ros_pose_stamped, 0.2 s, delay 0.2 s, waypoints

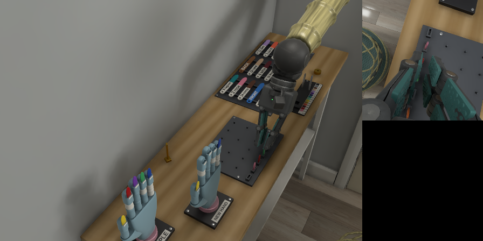R 476 154 72, -10 43 -90, 97 23 0, 13. Camera 106 793 791, 55 -50 -67, -70 -72 -3
pose: {position: {x: 0.4755, y: 0.1538, z: 0.0717}, orientation: {x: -0.606, y: -0.762, z: -0.141, w: 0.180}}
gripper: {position: 0.0130}

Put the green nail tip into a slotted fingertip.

pose: {position: {x: 0.4751, y: 0.1549, z: 0.0485}, orientation: {x: -0.605, y: -0.763, z: -0.139, w: 0.180}}
